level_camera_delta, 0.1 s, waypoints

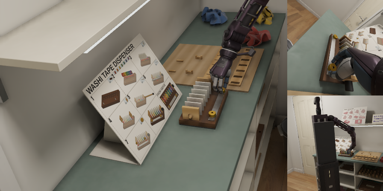R 201 738 1164, -3 100 3, -68 0 -73, 24, tips 12 21 104, 20 58 105, 5 58 105, -8 34 48, -18 34 44. Base. Camera 785, -7 53 85, 99 14 0

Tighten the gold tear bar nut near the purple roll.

R499500499500439500509t501496500i500504500m500504500r500500504l501499502 B500500500
